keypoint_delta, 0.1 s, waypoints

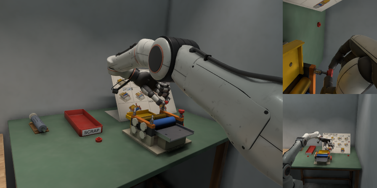R 139 201 800, 71 56 -42, 52 -3 85, 8, tips 25 45 154, 25 85 157, 9 64 89, -15 61 80, -32 59 72. Base. Camera 335, 2 20 98, 100 -8 0

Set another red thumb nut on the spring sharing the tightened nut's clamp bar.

R500501498503500507494501493t501506498i501493496m500499501r501500501l501500500 B500501500
